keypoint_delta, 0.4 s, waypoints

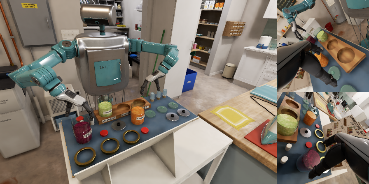R -253 424 516, 0 100 0, 100 0 -8, 96, tips 15 -12 123, 21 106 124, 4 106 125. L 92 418 769, 0 100 -1, 91 1 40, 96, tips 16 12 123, 21 -106 124, 4 -106 125. Base. Camera 1480, 2 49 87, 100 -4 0

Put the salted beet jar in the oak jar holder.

R500507500t500500500 L619536535475500538526502464t500500501i500500501m500500500
